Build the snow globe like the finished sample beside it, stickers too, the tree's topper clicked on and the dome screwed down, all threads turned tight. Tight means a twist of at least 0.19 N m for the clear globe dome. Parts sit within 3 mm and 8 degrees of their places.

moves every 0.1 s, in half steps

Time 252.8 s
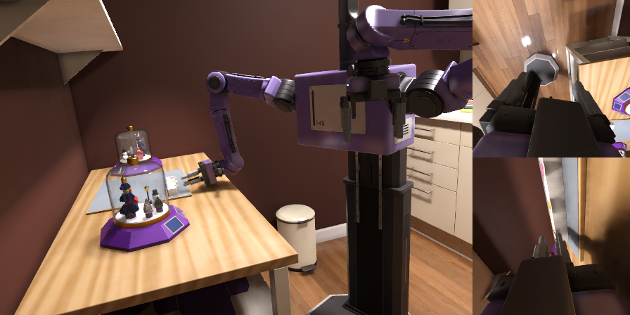C514 R431605576404517476517599504019e480513599 L566546427500600500400500510094e647504411

R469510491
R474506494
R482502494
R490500497
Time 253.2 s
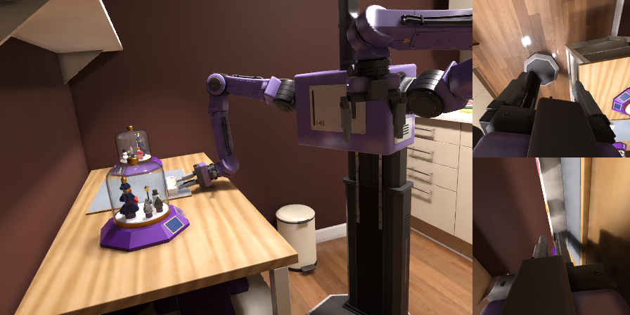C514 R426607575404517476517598504019e479514599 L566546427500600500400500510094e647504411

hold
hold
hold
R500500500500500500497
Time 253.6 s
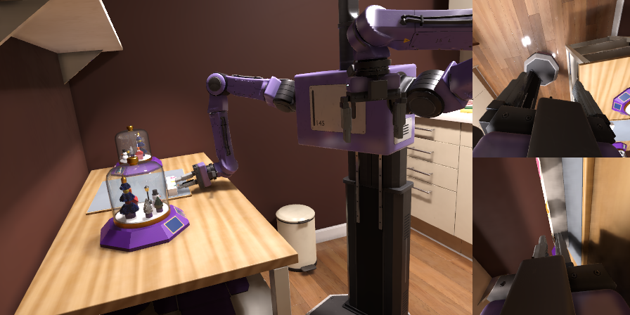C514 R425607574404517476517598504019e479514599 L566546427500600500400500510094e647504411

hold
R500500500500500500497
hold
R500498500500500502497
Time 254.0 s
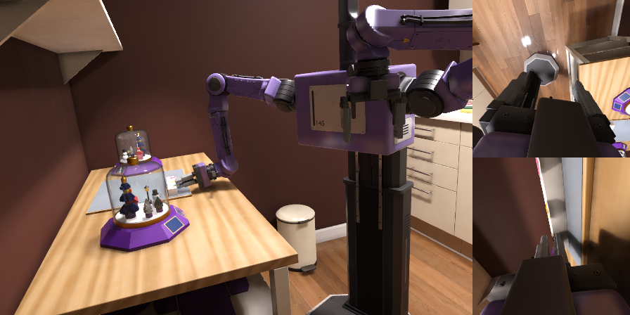C514 R425607574404517476517598504009e479514599 L566546427500600500400500510094e647504411

hold
R500500500500502500497
hold
R500500500500500500497
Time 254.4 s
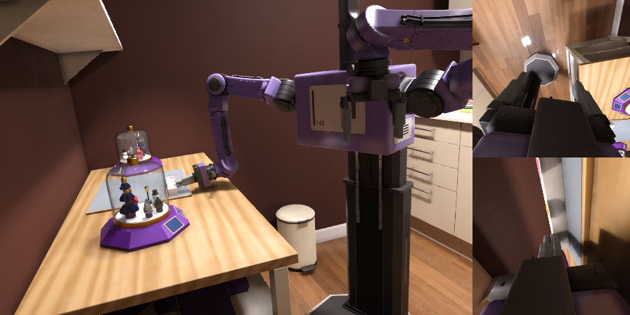C514 R425607574404517477517599504002e479514599 L566546427500600500400500510094e647504411

hold
R500500500
hold
hold
R500498500
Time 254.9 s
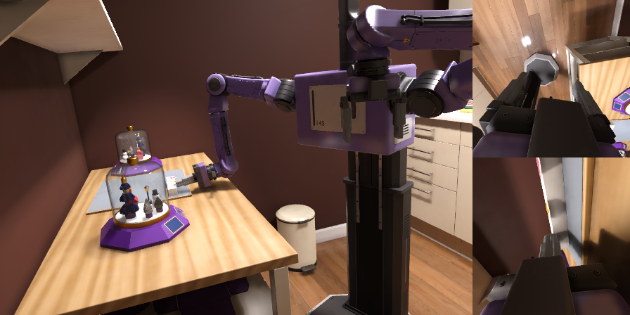C514 R425607574404517476516599504001e479514600 L566546427500600500400500510094e647504411

R502494498
R505482494500496500500
R505470484500488500500
R507460463500474500500
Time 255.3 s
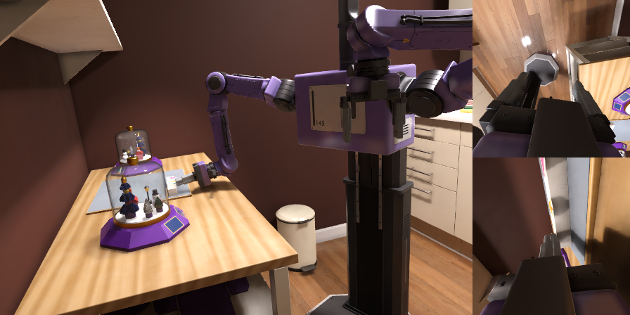C514 R426604574405517474516599505001e479512598 L566546427500600500400500510094e647504411

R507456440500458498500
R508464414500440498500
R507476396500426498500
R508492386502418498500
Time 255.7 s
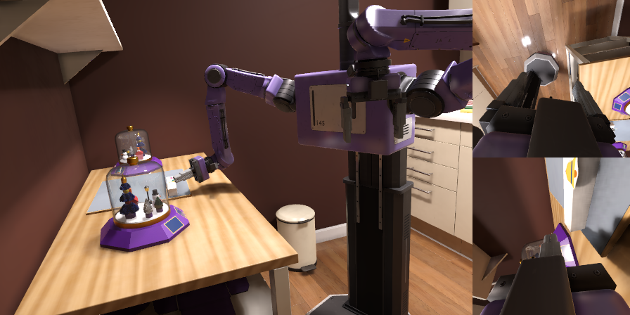C514 R427598561416518448515598509001e479505591 L566546427500600500400500510094e647504411

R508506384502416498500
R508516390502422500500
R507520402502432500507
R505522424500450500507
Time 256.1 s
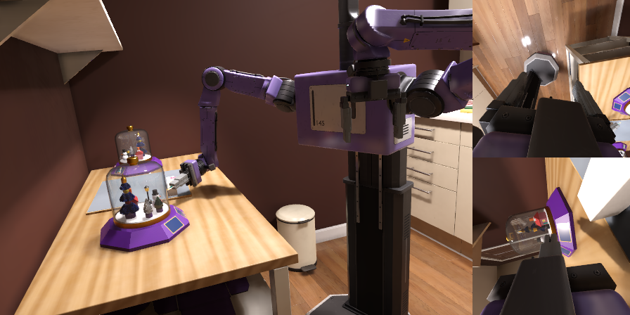C514 R428600543446518418510598516002e476508586 L566546427500600500400500510094e647504411

R503520446500466498500
R501516466
R500508482500490500490
R499504492500496500507
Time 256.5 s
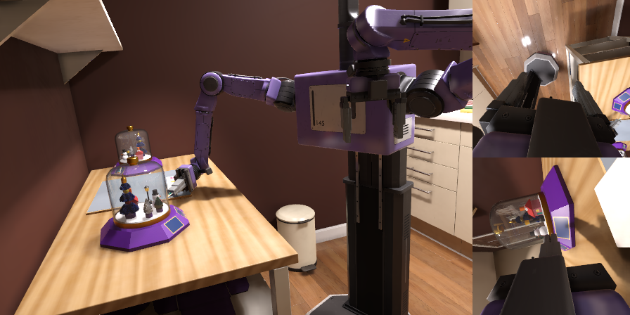C514 R428603536459519411508598517001e474512583 L566546427500600500400500510094e647504411

R498502498500498500490
hold
R500500500500500500507
R500500500500500500490
